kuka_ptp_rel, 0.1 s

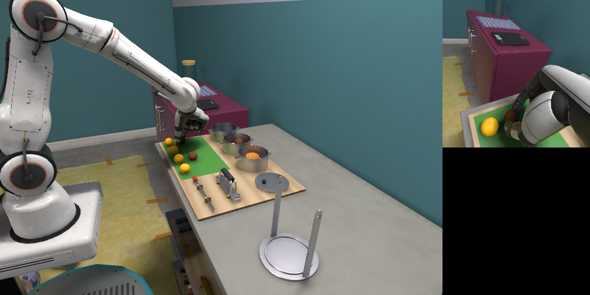R joints -18 12 117 48 47 -82, 503 322 45, -24 25 -94, 64 77 4, 13, tips 21 41 177, 22 87 178, 10 62 96, -14 57 85, -30 58 77. Torso joints 374. Base. Camera 348 -704 508, 27 85 -45, 95 -30 0

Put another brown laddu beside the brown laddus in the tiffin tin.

PTP_REL {A1 -0.01, A2 -1.04, A3 -0.67, A4 -1.93, A5 1.06, A6 1.88}
GRIP(0.0)
SET_middle({middle_x 0.0, middle_y 0.6, middle_z -1.3})
